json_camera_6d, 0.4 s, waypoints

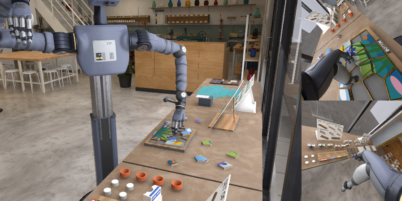R -445 -221 934, 1 96 29, 35 27 -90, 96, tips 15 -12 123, 21 106 124, 4 106 125, -13 107 122, -28 104 102. L 158 188 1608, 2 95 30, 27 -29 92, 50, tips 15 -15 125, 24 -79 126, 6 -80 126, -10 -40 66, -21 -39 60. Camera 696, -1 -96 -29
{"right": {"position": [-0.445, -0.221, 0.934], "rotation": [0.937, -0.116, 0.330, 0.349, 0.271, -0.897], "gripper": 0.096, "thumb": [0.015, -0.012, 0.123], "index": [0.021, 0.106, 0.124], "middle": [0.004, 0.106, 0.125], "ring": [-0.013, 0.107, 0.122], "little": [-0.028, 0.104, 0.102]}, "left": {"position": [0.158, 0.188, 1.608], "rotation": [-0.963, -0.066, 0.263, 0.270, -0.294, 0.917], "gripper": 0.050, "thumb": [0.015, -0.015, 0.125], "index": [0.024, -0.079, 0.126], "middle": [0.006, -0.080, 0.126], "ring": [-0.010, -0.040, 0.066], "little": [-0.021, -0.039, 0.060]}}

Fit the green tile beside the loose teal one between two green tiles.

{"right": {"position": [-0.445, -0.221, 0.934], "rotation": [0.937, -0.116, 0.329, 0.349, 0.272, -0.897], "gripper": 0.096, "thumb": [0.015, -0.012, 0.123], "index": [0.021, 0.106, 0.124], "middle": [0.004, 0.106, 0.125], "ring": [-0.013, 0.107, 0.122], "little": [-0.028, 0.104, 0.102]}, "left": {"position": [0.153, 0.188, 1.608], "rotation": [-0.963, -0.067, 0.262, 0.270, -0.293, 0.917], "gripper": 0.050, "thumb": [0.015, -0.014, 0.125], "index": [0.024, -0.079, 0.126], "middle": [0.006, -0.080, 0.126], "ring": [-0.010, -0.040, 0.066], "little": [-0.021, -0.039, 0.060]}}
